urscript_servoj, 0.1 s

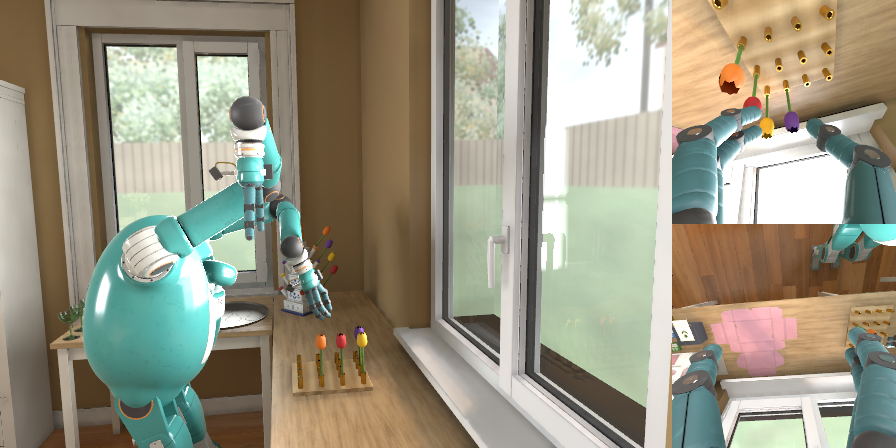R joints 128 9 77 101 54 116 -7, 288 -418 557, 0 0 -100, 0 100 0, 126, tips 0 -75 146, 12 74 147, -12 74 147. L joints 107 42 -97 112 -111 67 170, 472 26 236, 45 -4 -89, 31 94 11, 46, tips 0 32 145, 12 -31 146, -12 -31 146. Torso joints 485. Base. Camera 366 -1341 656, 10 99 -10, 99 -11 -2
servoj([2.2298, 0.1578, 1.3479, 1.7589, 0.9489, 2.0264, -0.1287]) # right
rq_move(0) # right
set_thumb([0.000, -0.075, 0.146]) # right
set_index([0.012, 0.074, 0.147]) # right
set_middle([-0.012, 0.074, 0.147]) # right
servoj([1.8634, 0.7258, -1.6849, 1.9499, -1.9402, 1.1664, 2.9684]) # left
rq_move(162) # left
set_thumb([0.000, 0.032, 0.145]) # left
set_index([0.012, -0.031, 0.146]) # left
set_middle([-0.012, -0.031, 0.146]) # left
set_torso([0.485])
set_base([0.000, 0.000, 0.0000])

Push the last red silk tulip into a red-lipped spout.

servoj([2.2287, 0.1566, 1.3483, 1.7587, 0.9495, 2.0272, -0.1270]) # right
servoj([1.6740, 0.6305, -1.5059, 1.8765, -2.1013, 1.2685, 3.0120]) # left
set_thumb([0.000, 0.033, 0.145]) # left
set_index([0.012, -0.032, 0.146]) # left
